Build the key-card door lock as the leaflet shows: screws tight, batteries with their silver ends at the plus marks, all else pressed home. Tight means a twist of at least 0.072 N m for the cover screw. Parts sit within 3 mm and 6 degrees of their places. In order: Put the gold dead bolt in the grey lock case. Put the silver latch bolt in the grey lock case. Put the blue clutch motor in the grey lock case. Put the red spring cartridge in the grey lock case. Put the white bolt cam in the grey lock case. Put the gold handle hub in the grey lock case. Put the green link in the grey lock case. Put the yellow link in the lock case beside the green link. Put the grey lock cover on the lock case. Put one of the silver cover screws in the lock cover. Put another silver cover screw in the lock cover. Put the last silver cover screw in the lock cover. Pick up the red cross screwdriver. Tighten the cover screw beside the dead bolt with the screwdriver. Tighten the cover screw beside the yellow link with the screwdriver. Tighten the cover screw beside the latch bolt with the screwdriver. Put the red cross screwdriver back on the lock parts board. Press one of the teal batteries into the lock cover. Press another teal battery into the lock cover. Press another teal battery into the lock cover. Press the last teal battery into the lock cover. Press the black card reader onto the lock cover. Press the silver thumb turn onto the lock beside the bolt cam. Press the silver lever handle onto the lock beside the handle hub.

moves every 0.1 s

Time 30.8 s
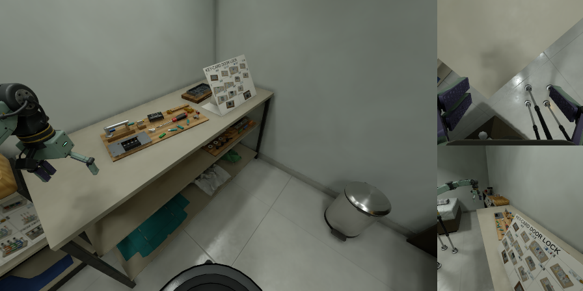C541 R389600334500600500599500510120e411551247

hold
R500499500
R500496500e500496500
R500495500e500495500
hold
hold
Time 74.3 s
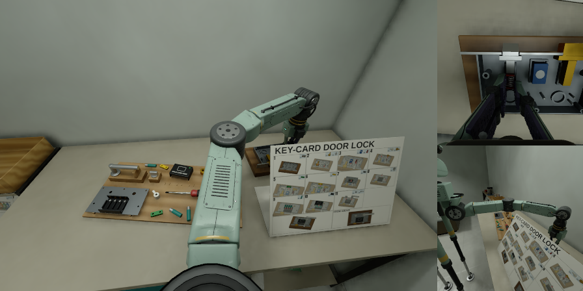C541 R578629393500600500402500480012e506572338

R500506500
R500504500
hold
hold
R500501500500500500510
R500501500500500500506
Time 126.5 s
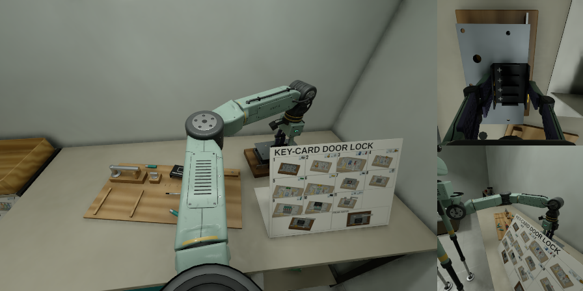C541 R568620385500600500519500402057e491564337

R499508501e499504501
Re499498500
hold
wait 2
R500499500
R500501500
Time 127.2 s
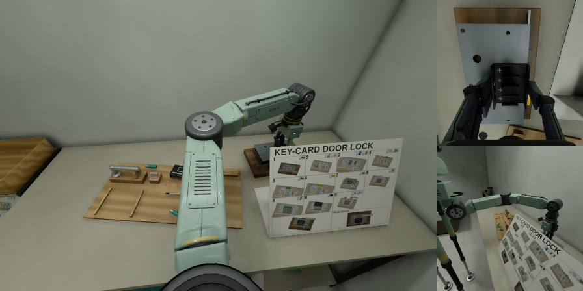C541 R568621385501600500519500402057e491564337

R500505500
R500509500
R500510500
R500507499
hold
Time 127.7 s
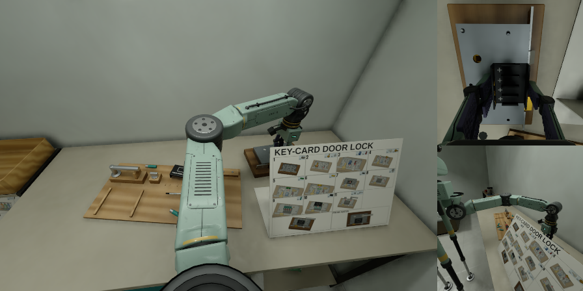C541 R568626385500600500519500402057e491567337

R500499500
hold
hold
R500500500500500500510
R500500500500500500505
hold
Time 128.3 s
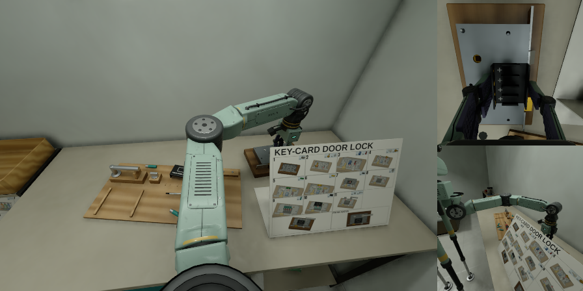C541 R568626385500600500519500402062e491567337

hold
R500498500
R500492500
R499482499
R497471499
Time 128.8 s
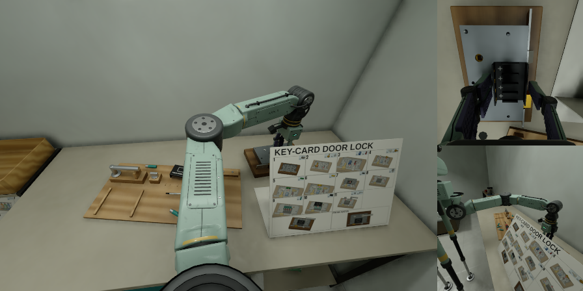C541 R568622385500600500519500402062e491565337

R488470496500501500500e488483496
R473479492500504500500e472486494
R459493488500506500460e457494492
R449505485499508500460e448502489
R445513483499508500460e445505485
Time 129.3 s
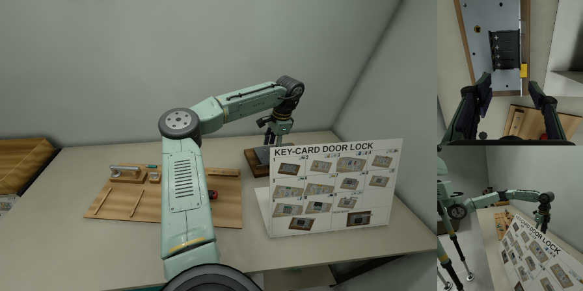C541 R552614380501600501511501401062e474561334

R444516482499508500500e446509482
R443516482499508501500e447509478
R445516482499508501460e452508476
R450518484499508501466e458509476
R461520488499507500500e467511479
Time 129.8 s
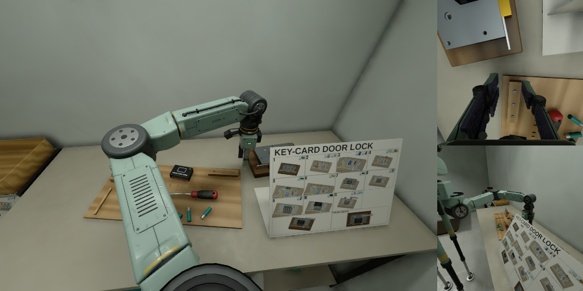C541 R524623371500600501497501400034e447565322

R473521492
R487518496
R496511499500501501500
R500505500
hold
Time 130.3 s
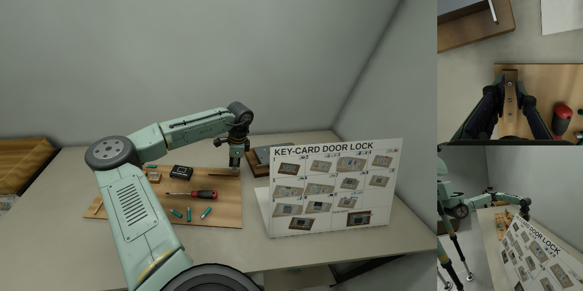C541 R516630369500600500492500400018e441569318

hold
hold
R499506500
R499511500
R500514500
R500511500
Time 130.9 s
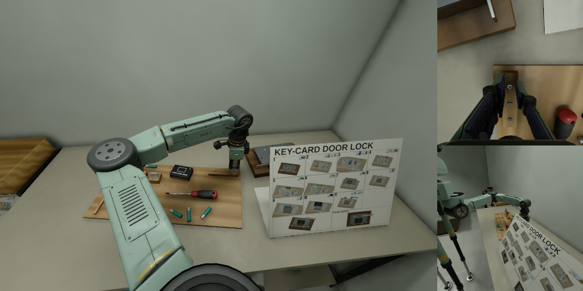C541 R516634369500600500493500400018e441571318

R500507500
R500503500500499500489
hold
hold
hold
